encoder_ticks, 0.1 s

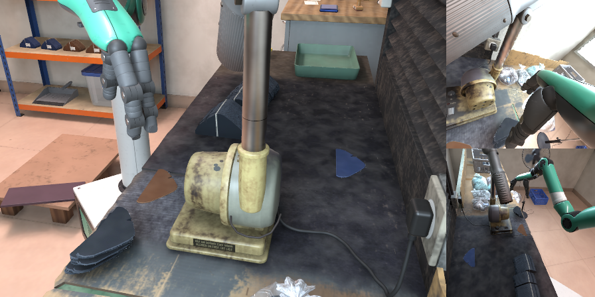R joints 32 29 93 19 -89 -27, 690 -280 999, 0 0 -100, 100 0 0, 119, tips 21 -14 152, 30 130 154, 6 130 155. Camera 1247 -460 1236, -74 47 -48, 53 85 0
2410,2382,3102,2258,1031,1746,119,21,-14,152,30,130,154,6,130,155

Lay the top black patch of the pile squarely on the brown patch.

2410,2382,3102,2258,1031,1746,119,21,-14,152,30,130,154,6,130,155
